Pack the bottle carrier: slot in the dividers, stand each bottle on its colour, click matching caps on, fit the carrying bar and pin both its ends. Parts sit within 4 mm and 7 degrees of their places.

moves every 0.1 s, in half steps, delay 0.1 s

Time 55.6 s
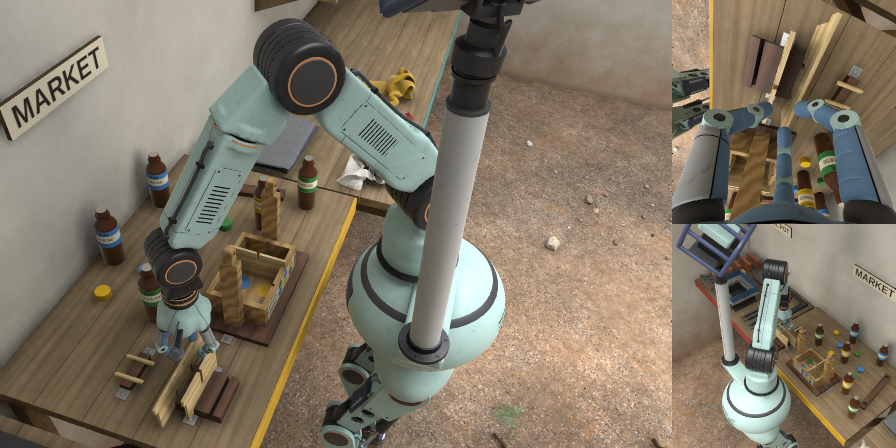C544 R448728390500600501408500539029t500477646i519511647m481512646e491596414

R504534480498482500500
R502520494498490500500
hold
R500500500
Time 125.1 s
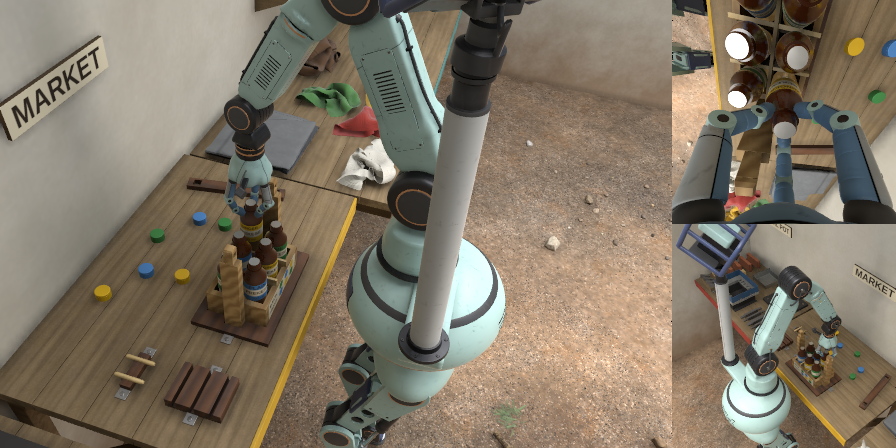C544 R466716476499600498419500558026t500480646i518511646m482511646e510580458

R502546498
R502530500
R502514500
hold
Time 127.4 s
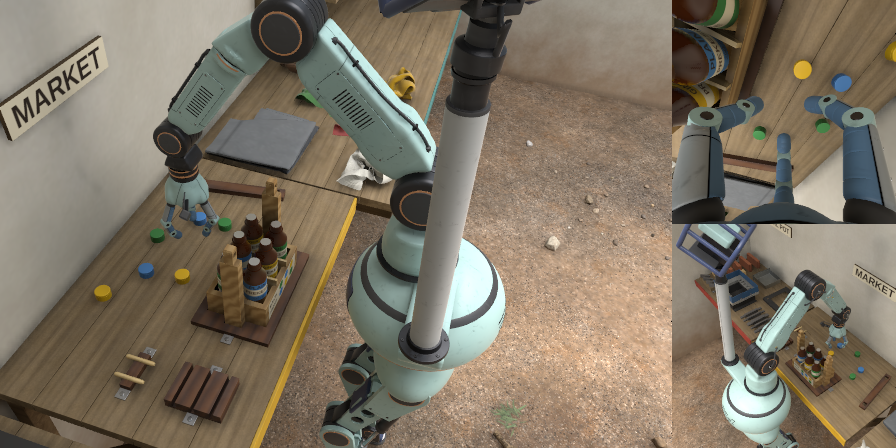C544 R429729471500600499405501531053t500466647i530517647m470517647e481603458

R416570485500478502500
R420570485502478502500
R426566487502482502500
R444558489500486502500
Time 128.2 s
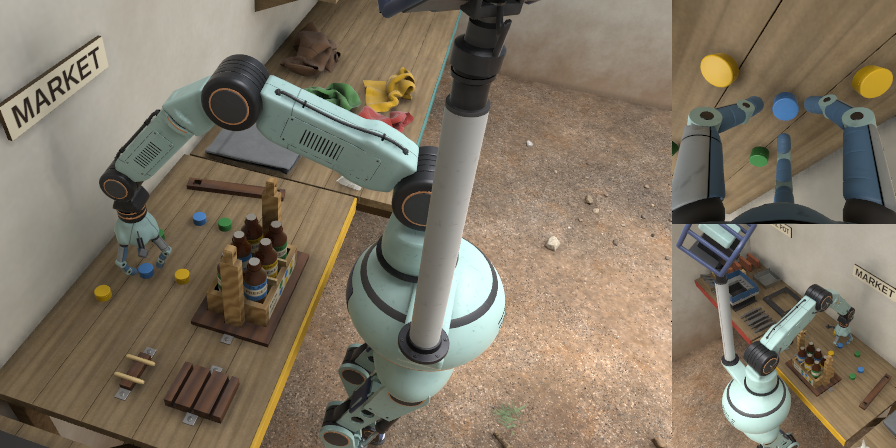C544 R404751467501600500400501509053t500466647i530517647m470517647e466629457

hold
R498516502
R498530502500502502500t500505500i495497500m505497500
R498534502
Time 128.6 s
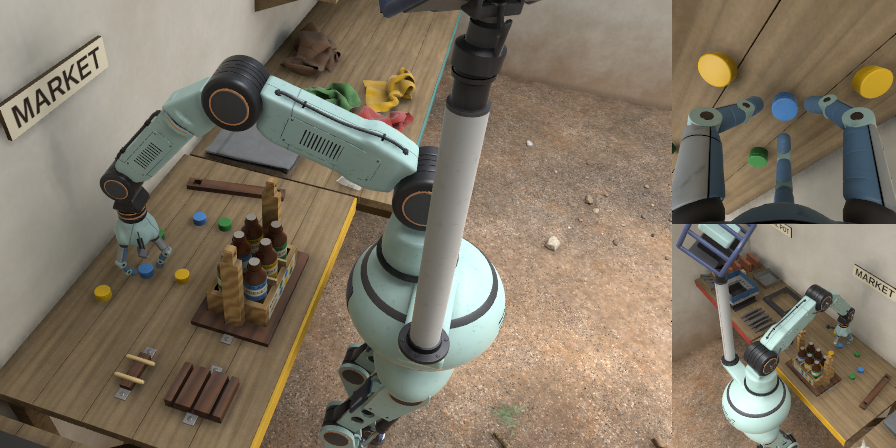C544 R404753467500600499400500509053t500466647i529517647m470517647e465632457

R500528500t500505500i495497500m505497500
R500516500t500505500i495497500m505497500
Rt500505500i495497500m505497500
Rt500505500i495497500m505497500
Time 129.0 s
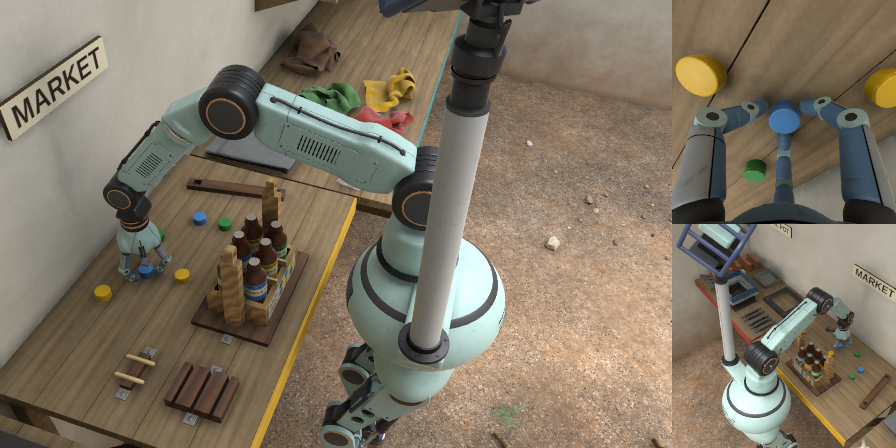C544 R403758467500600500401500510039t500473647i523513647m476514647e464634457

Rt500505500i495497500m505497500
Rt500505500i495497500m505497500
R502498500t500502499i497498498m503498498
R506486498500498500500t500506498i491495496m508495496
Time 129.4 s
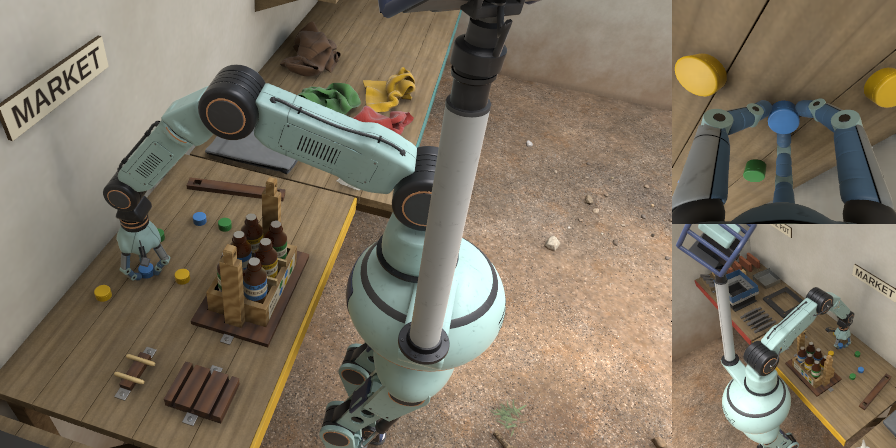C544 R403758467499600500401500510031t500476647i520512648m480512648e464634457

R512468498500496500500t500510496i486492493m513492493
R530448496500492500500t500512495i485491493m515492493
R548436495500488500500t500511495
R560430493500486500500
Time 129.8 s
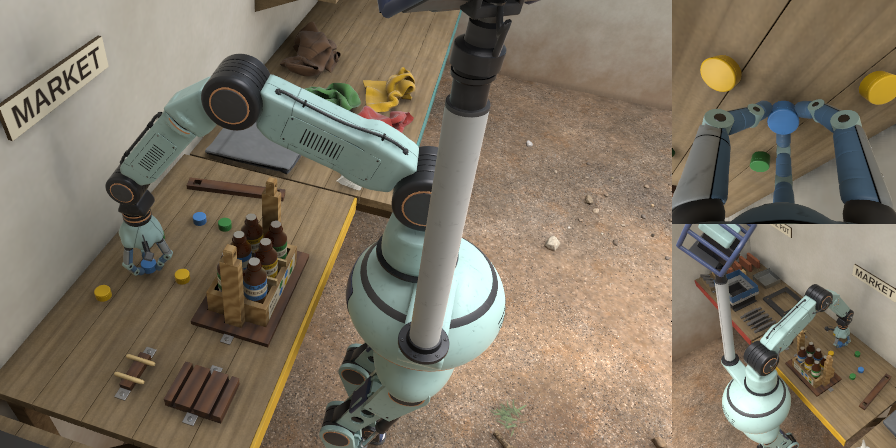C544 R408750467499600500400499505029t500477647i519511647m481511647e469622456

R566430491500486498500
R570428489500484498500
R572428489500484498500
R572432489500484498500
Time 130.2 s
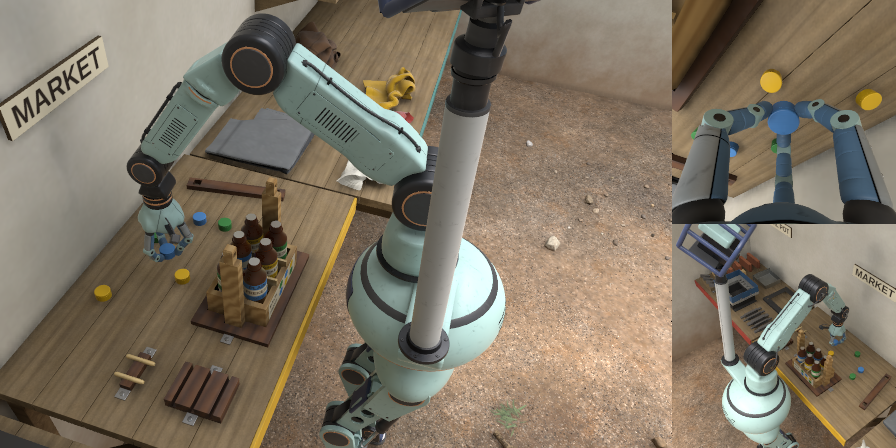C544 R423734464499600500400499494029t500477646i519511647m481511647e480603455

R574434487500484498500
R576436485500484498500
R578438483500482498500
R580442479500480498500
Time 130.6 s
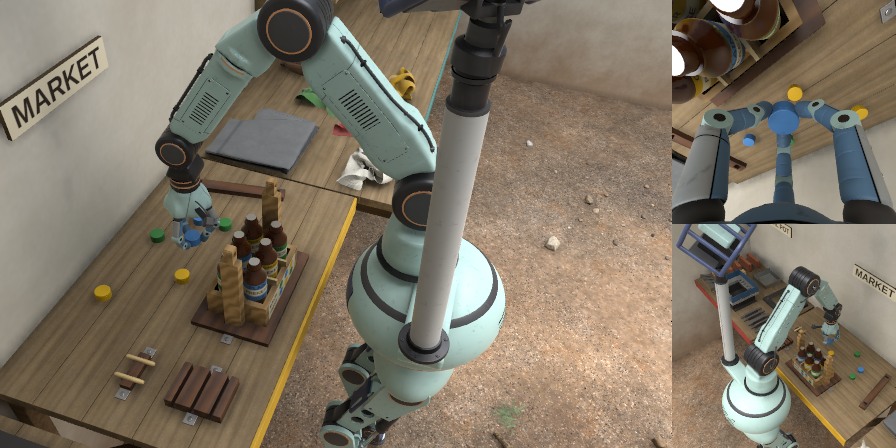C544 R437721462499600500401499484029t500477646i519511647m481511647e492591452

R580446477500482498500
R582450475500482498500
R582454471498480498500
R578462465498482498500
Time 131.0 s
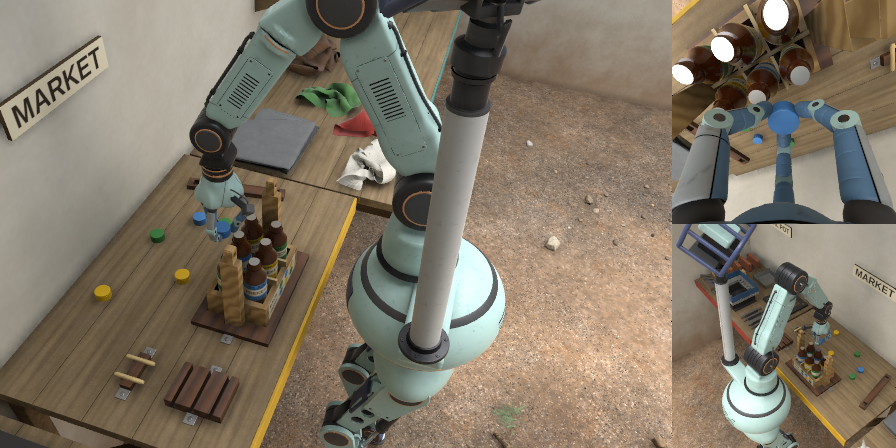C544 R458708456499600500405499468029t500477646i519511647m481511647e514577448

R568474459500486498500
R548496455500490498500
R528518456
R514534468
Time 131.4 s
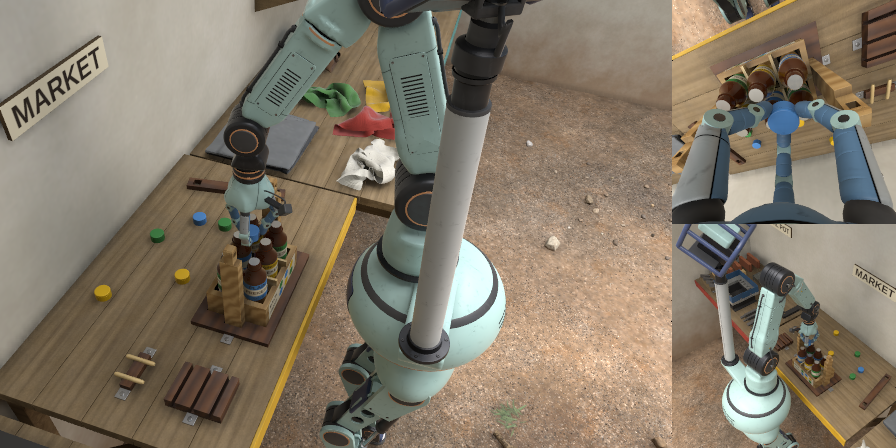C544 R471705446499600500409499459029t500477646i519511647m481511647e523573444

R506536482
R502522494
R500508500
hold
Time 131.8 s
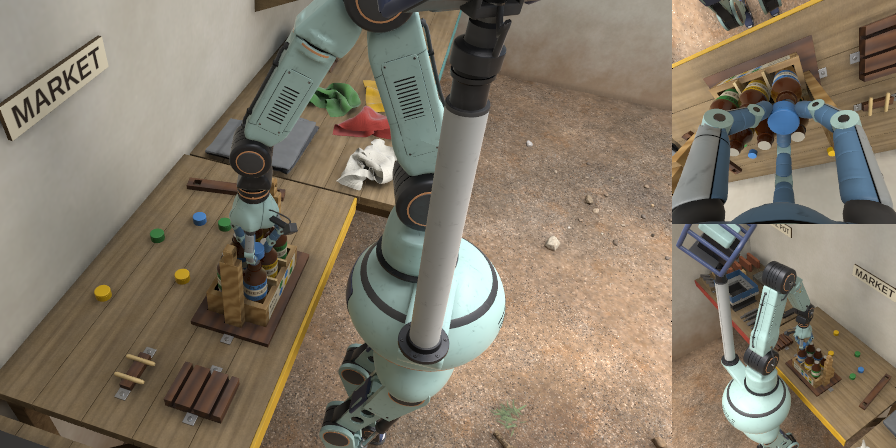C544 R472711443500600500409500459029t500477646i519511647m481511647e518575444

hold
R496508496502500500500t500513494i483489490m518490491
R494518492t500523488i472483480m529484481
R496524494502500500500t500530483i464478471m536480472
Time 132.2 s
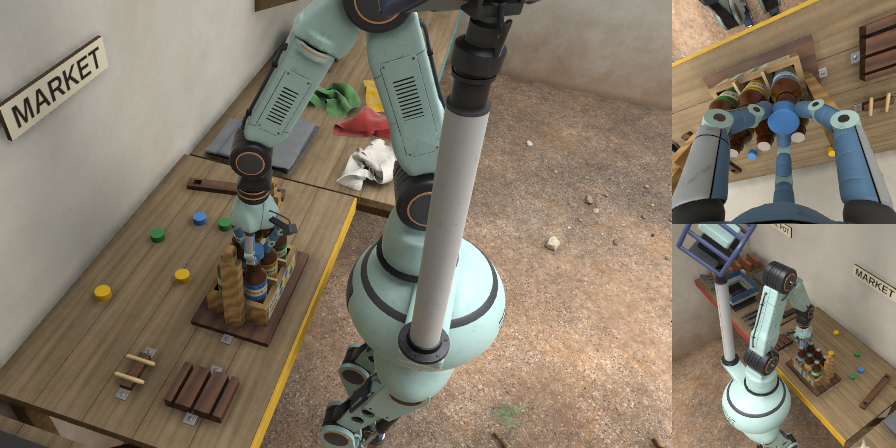C544 R472712442500600500409500459028t500477646i519511647m481511647e516576443

R500526498t500530482
R502526500m536480472
R500524502
R500526502t500529483
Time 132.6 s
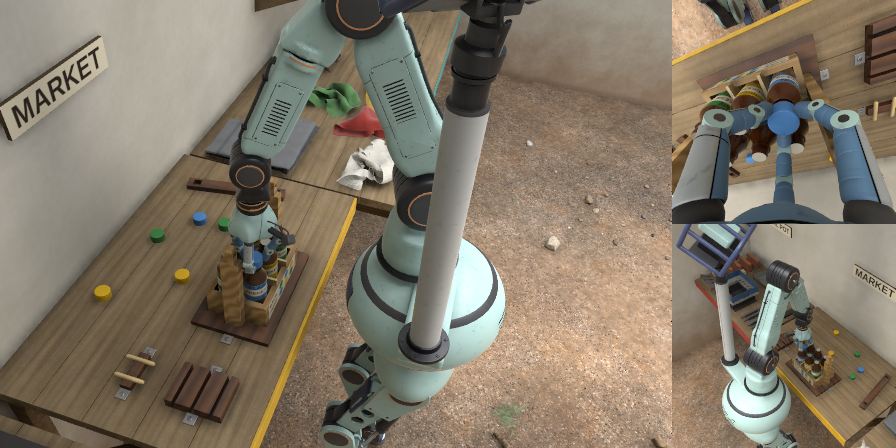C544 R472717442500600501409500459027t500478646i518511646m482511646e512578443

R500524500
R500524500
R500524500
R500514500
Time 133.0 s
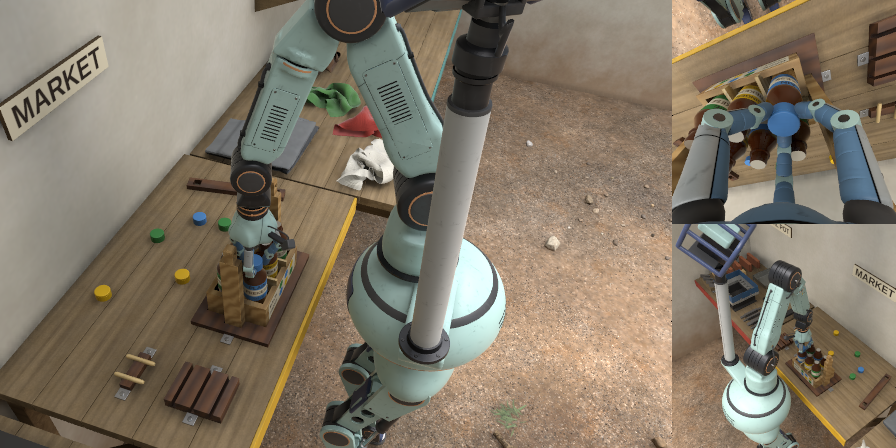C544 R471720442499600501409500459027t500479645i518511645m482511645e508579443

R500504500
R500488500
R500474500
R500476500
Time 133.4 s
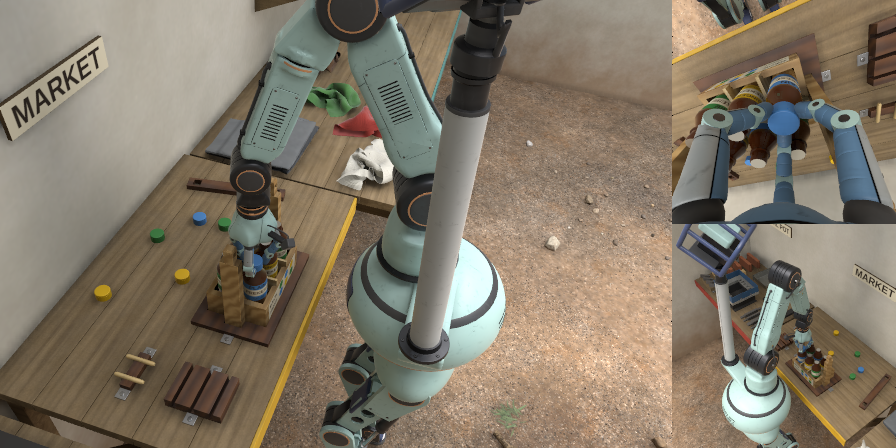C544 R472719442500600501409500459027t500478645i519511646m482511646e510579443

R500488500
hold
R498496500
hold
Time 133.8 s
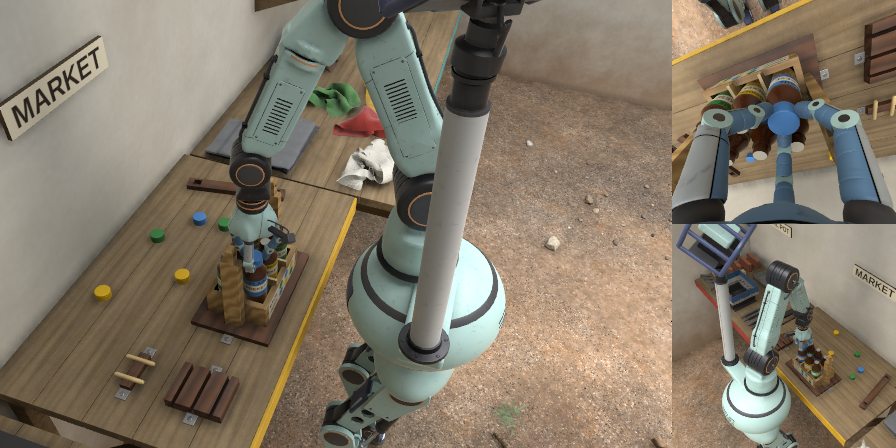C544 R471716442500600501409500459027t500478645i519510646m482511646e513577443

R500504500t500518491i476486486m523486486
R500518500t500503499i495497499m505497499
R500524500t500498500i501501500m499501500
R500514500t500497500i503502500m497502500
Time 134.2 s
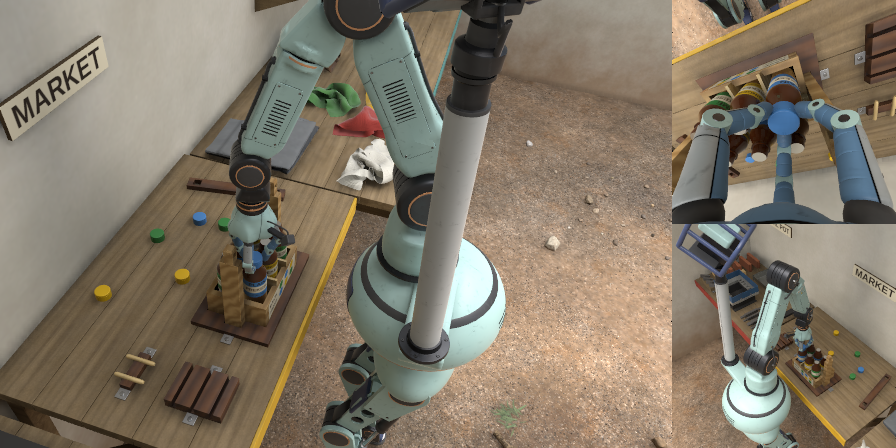C544 R471718442500600501409500459028t500478645i519511646m481511646e511578443

R502494500t500493500i507504499m493504499
R502474500t500492501i508505500m492505500
R502454506t500490500i508505500m492505500
R506446522t500494500
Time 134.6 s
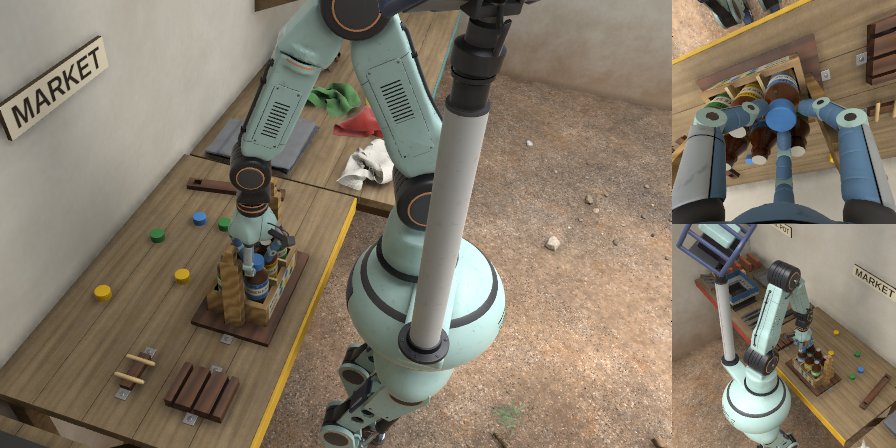C544 R471715442500600501409500459045t500469646i526515646m474515646e515576443

R506450540t500498500m497501500
R493462552500502500500
R471478556500508500500
R441494559500512500500
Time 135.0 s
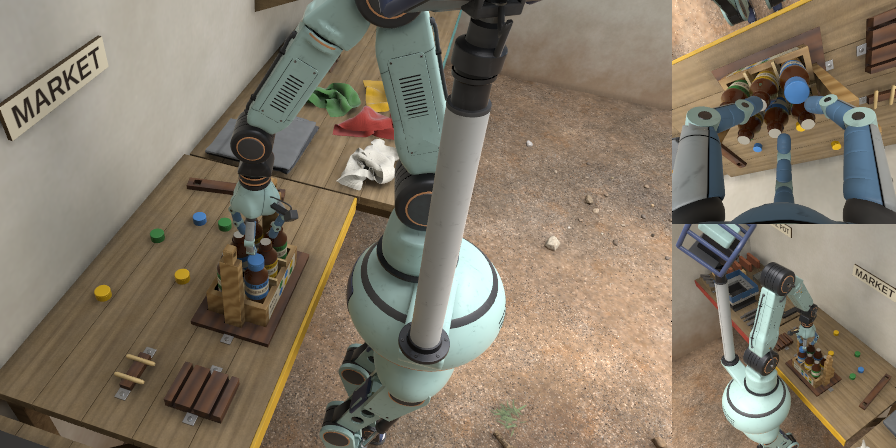C544 R471705451499600501408499460053t500466646i530517646m470517646e522574446

R419508557500516500500
R411522551502518500500
R412536539502518500500
R416552527500520500500
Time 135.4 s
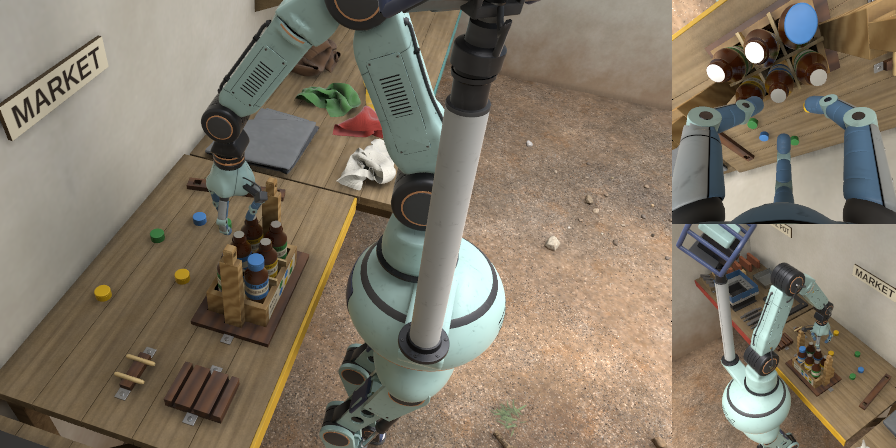C544 R454708463500600500404500472053t500466646i530517646m470517646e507581452

R424568515500522500500
R430580503502522502500
R438586493502520502500
R446588489500520502500
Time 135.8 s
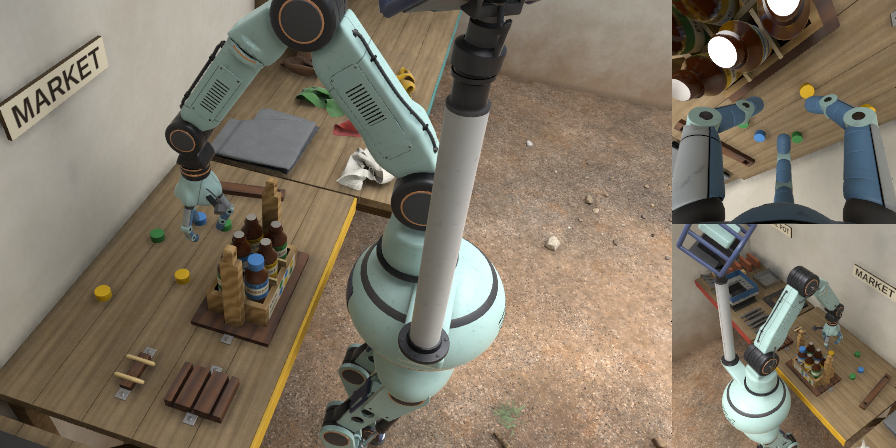C544 R439721467501600500401501486053t500466646i530517646m470517646e492591455

R450592487500522502500
R458592490500520502500
R470584492500518502500
R482566494500514502500
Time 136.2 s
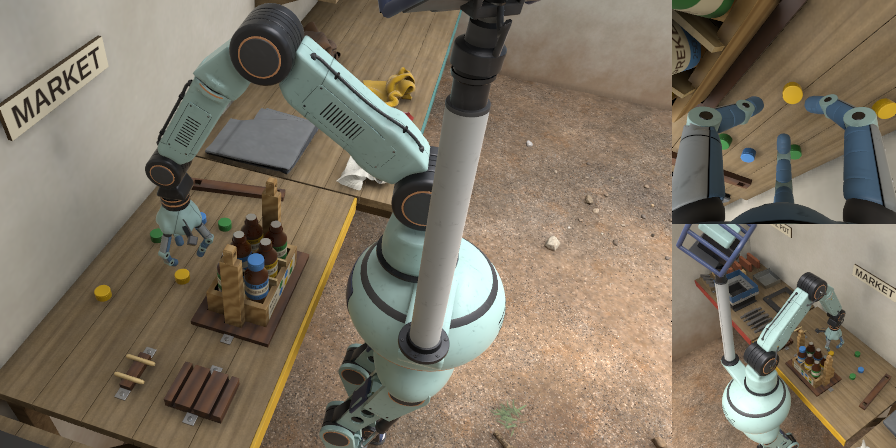C544 R428741465501600500400501501053t500466646i530517646m470517646e477608456

R494542498500510502500
R498520500
hold
hold
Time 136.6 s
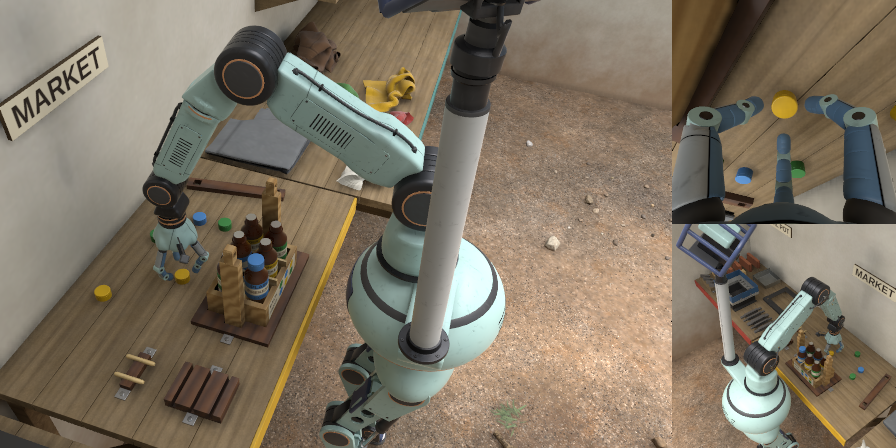C544 R425751464500600500400500509053t500466646i530517646m470517646e472616456

R502516500
R502532500t500504500i496498500m504498500
R500534502
R500530500498502500500t500504500i496498500
